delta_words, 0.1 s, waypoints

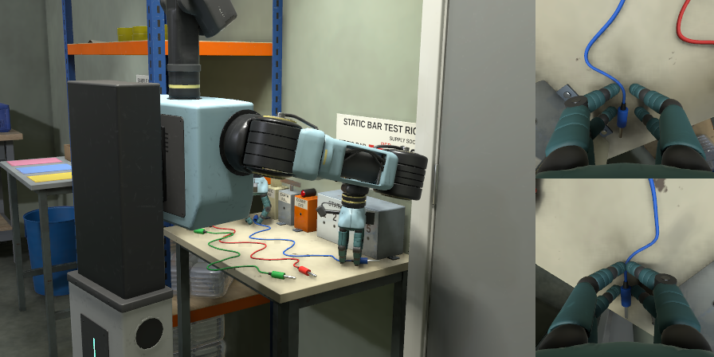R 209 490 1443, -3 100 0, 25 0 97, 0, tips 18 -5 133, 19 9 133, -19 16 131, -19 -13 132. L -37 490 1807, 0 100 -3, -100 0 -1, 11, tips 19 13 131, 19 -14 131, -19 -19 131, -19 22 131. Base. Camera 1326, 0 20 98, 100 -1 0

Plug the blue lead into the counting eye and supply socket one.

R up 2 tipaway 0 open 1t500535472i500453455m500453463r500546461 L left 1 down 2 tipaway 0 close 11t500493500i500508500m500507500r500493500 B500500500
